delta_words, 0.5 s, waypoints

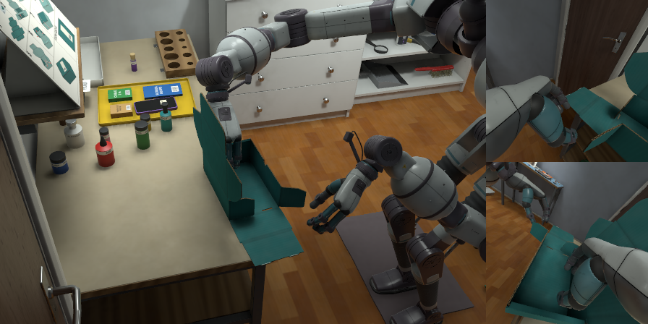R -14 1014 1194, 1 100 1, 21 1 -98, 53, tips 22 21 153, 30 95 154, 6 95 154. L 226 1066 1018, -66 75 8, 12 0 99, 50, tips 21 -22 153, 29 -93 155, 6 -93 155. Base. Camera 1913, 2 66 76, 100 -2 0

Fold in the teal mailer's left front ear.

R left 1 down 68 near 3 cw 1 open 1t500500500i500500500m500500500 L right 9 away 24 ccw 3 close 1t500500500i501500500m500501500 B500500500
